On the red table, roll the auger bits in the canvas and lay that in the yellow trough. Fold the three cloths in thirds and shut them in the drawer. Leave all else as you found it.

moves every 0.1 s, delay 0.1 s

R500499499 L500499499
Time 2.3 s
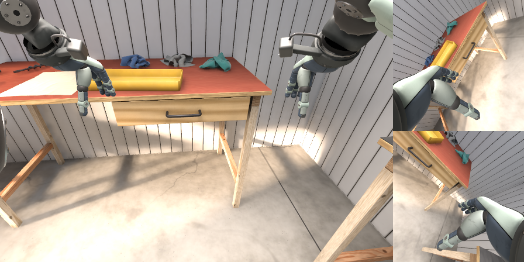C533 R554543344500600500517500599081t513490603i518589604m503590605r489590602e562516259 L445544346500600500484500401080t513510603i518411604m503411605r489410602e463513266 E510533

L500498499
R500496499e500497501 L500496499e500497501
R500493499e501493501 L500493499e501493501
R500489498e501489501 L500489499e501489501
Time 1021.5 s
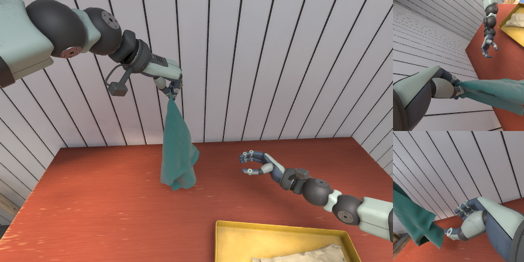C542 R536618343401514503503501600039t512514605i517565605m503565605r490565602e619579269 L483564353502596528405510471000t511461604i518460605m503458606r489462602e421523274 E497542

R489498504498494499500 L498499500500508499500
R488498505498493499500 L498499499500509500500
R487498505497493499500 L499500498500509500500
R488498505497493499500 L499499498500509500500
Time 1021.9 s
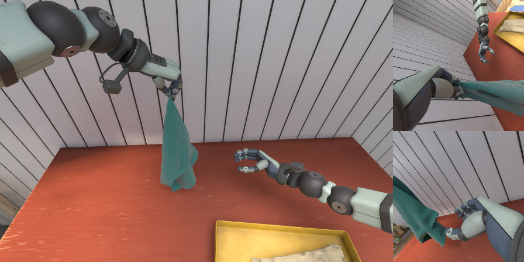C542 R532618344401515493494505600039t512514605i517565605m503565605r490565602e617578274 L483564353505596527402511482000t511461604i518460605m503458606r489462602e421524275 E497542

R488498505498493499500 L498499498500509500500
R488499504498492498500 L498499498500508500500
R488499504497492498500 L499500499500508500500
R488499505497493499500 L499499499500509500500
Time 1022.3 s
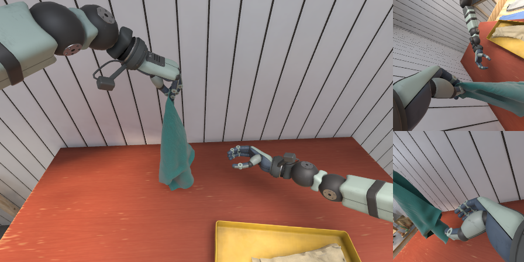C542 R528618346403517482483509598039t512514605i517565605m503565605r490565602e613576280 L483564353509596526401511494000t511461604i518460605m503458606r489462602e422526277 E497542

R488498505498493499500 L499500499500509499500
R488499504498493499500 L499499498500509499500
R488498504498493499500 L499499498500509500500
R488499504497493499500 L499499498500509500500
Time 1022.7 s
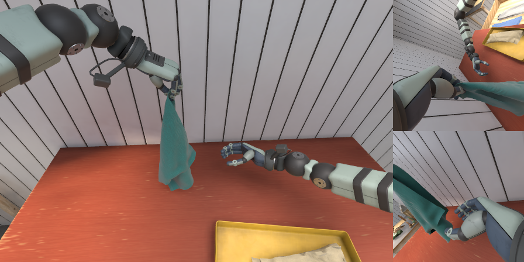C542 R523617348406517471473513596039t512514605i517565605m503565605r490565602e608575285 L483564353513596525401511507000t511461604i518460605m503458606r489462602e423528280 E497542

R489499504497493499500 L499500498500508500500i497522487
R488499504497493499500 L499499499500508500500
R488498504498493498500 L499500499500509500500
R489498504498493499500 L499500498500508500500
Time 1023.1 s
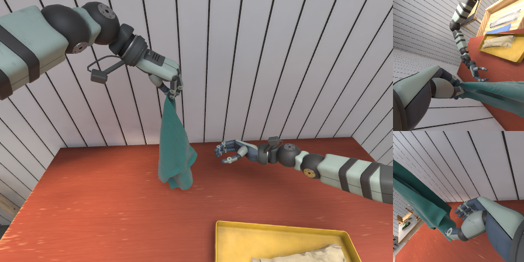C542 R519617350409517461464517592039t512514605i517565605m503565605r490565602e603575291 L483564353515596523402511519000t511461604i518460605m503458606r489462602e425529282 E497542

R490498504498494499500 L499499498501507500500
R492499502498495499500 L499499498500505500500
R494499501 L499499498500504500500
R497499500500499500500
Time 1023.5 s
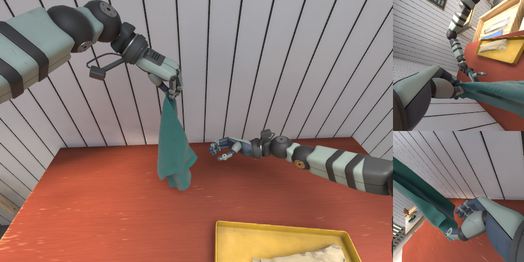C542 R516617352413517453457520588039t512514605i517565605m503565605r490565602e599575294 L483564353517596522405511528000t511461604i518460605m503458606r489462602e426531284 E497542

L500499498500501499500
hold
hold
hold
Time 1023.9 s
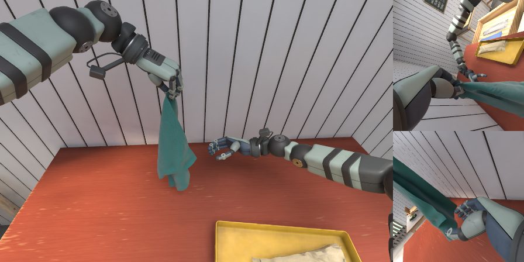C542 R515617352413517453456520588039t512514605i517565605m503565605r490565602e598576295 L483564353518596521405511530000t511461604i518460605m503458606r489462602e426531284 E497542

hold
hold
hold
hold
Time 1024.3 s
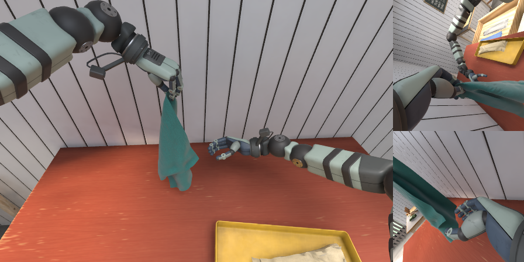C542 R515617352413517453456520588039t512514605i517565605m503565605r490565602e598576295 L483564353518596521405511530000t511461604i518460605m503458606r489462602e426531284 E497542

hold
hold
hold
hold
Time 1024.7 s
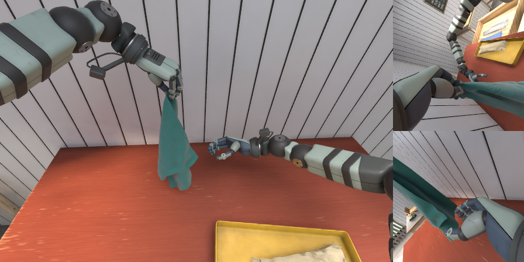C542 R515617352413517453456520588039t512514605i517565605m503565605r490565602e598576295 L483564353518596521405511530000t511461604i518460605m503458606r489462602e426531284 E497542

R500499498
hold
hold
hold
hold
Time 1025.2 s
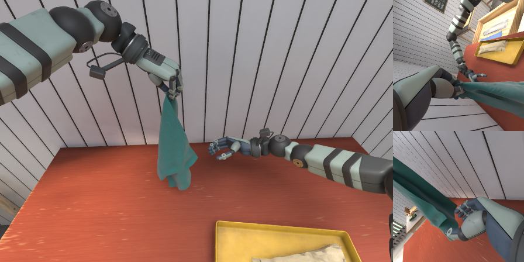C542 R515617352413517453456520588039t512514605i517565605m503565605r490565602e598575294 L483564353518596521405511530000t511461604i518460605m503458606r489462602e426531284 E497542

hold
hold
hold
hold
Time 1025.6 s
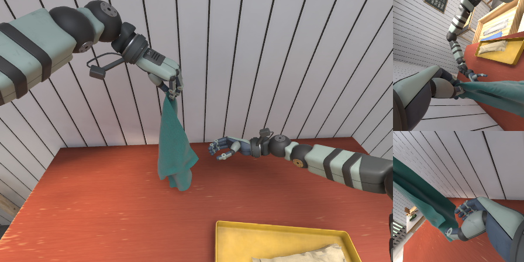C542 R515617352413517453456520588039t512514605i517565605m503565605r490565602e598575294 L483564353518596521405511530000t511461604i518460605m503458606r489462602e426531284 E497542

hold
hold
hold
hold
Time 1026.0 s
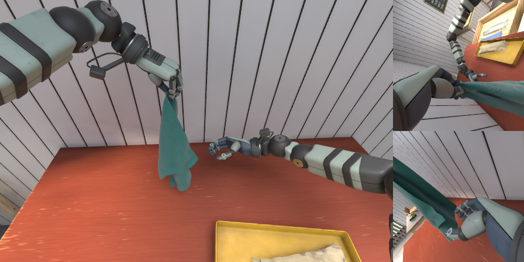C542 R515617352413517453456520588039t512514605i517565605m503565605r490565602e598575294 L483564353518596521405511530000t511461604i518460605m503458606r489462602e426531284 E497542

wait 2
R497499499500499499500
R493498499500498498500
R489497499501497497500
R487497499501497496500
